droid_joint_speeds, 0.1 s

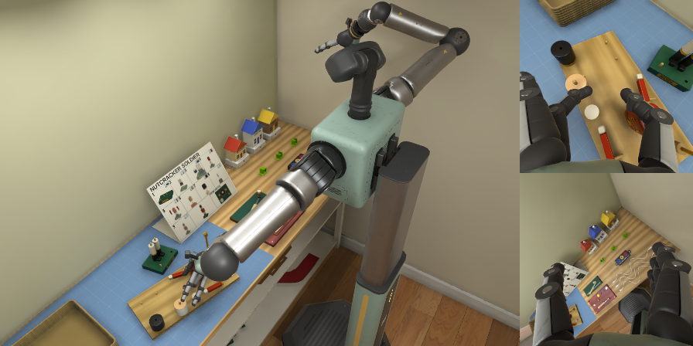R joints 48 124 -11 129 -71 20 -100, 402 -481 629, 63 -12 -77, -58 -73 -36, 126, tips 0 -75 145, 23 74 147, 0 74 147, -23 74 147. L joints 35 75 -88 115 -5 -72 -141, 432 480 113, 49 53 -70, 72 -69 -1, 42, tips 0 31 145, 23 -101 131, 0 -29 147, -23 -102 129. Torso joints 935. Base. Camera -372 1019 1366, 48 -60 -64, -80 -60 -4

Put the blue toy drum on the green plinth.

[0.00, 0.00, 0.00, 0.00, 0.00, 0.00, 0.00, 0.00, 0.000, 0.000, 0.000, 0.000, 0.000, 0.000, 0.000, 0.000, 0.000, 0.000, 0.000, 0.000, 0.13, -0.04, -0.86, -0.03, 1.50, 0.18, -0.95, 0.67, 0.000, 0.000, 0.000, 0.000, 0.000, 0.000, 0.000, 0.000, 0.000, 0.000, 0.000, 0.000, 0.000, 0.000, 0.000, 0.00]
